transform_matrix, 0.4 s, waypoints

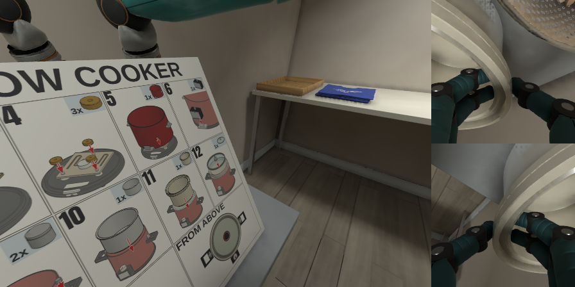R 617 -20 120, 40 -12 -91, 27 96 0, 11, tips 0 -14 145, 12 14 147, -12 14 146. L 667 156 120, 40 -12 -91, 27 96 -1, 11, tips 0 13 145, 12 -15 146, -12 -15 146. Base. Head -17 29. Camera 195 -26 273, 84 -25 -48, -29 -96 0
right matrix: -0.873 0.272 0.404 0.617 0.246 0.962 -0.115 -0.020 -0.420 -0.001 -0.907 0.120; gripper: 0.011; thumb: 0.000 -0.014 0.145; index: 0.012 0.014 0.147; middle: -0.012 0.014 0.146
left matrix: -0.875 0.269 0.402 0.667 0.239 0.963 -0.123 0.156 -0.420 -0.012 -0.908 0.120; gripper: 0.011; thumb: 0.000 0.013 0.145; index: 0.012 -0.015 0.146; middle: -0.012 -0.015 0.146
base: 0.000 0.000 0.000
head: -0.295 0.505

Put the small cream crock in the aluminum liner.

right matrix: -0.874 0.270 0.403 0.617 0.242 0.963 -0.122 -0.020 -0.421 -0.009 -0.907 0.169; gripper: 0.000; thumb: 0.000 0.014 0.129; index: 0.012 -0.010 0.135; middle: -0.012 -0.008 0.136
left matrix: -0.874 0.270 0.405 0.666 0.243 0.963 -0.117 0.156 -0.422 -0.004 -0.907 0.168; gripper: 0.001; thumb: 0.000 -0.015 0.128; index: 0.012 0.009 0.136; middle: -0.012 0.008 0.136
head: -0.293 0.505
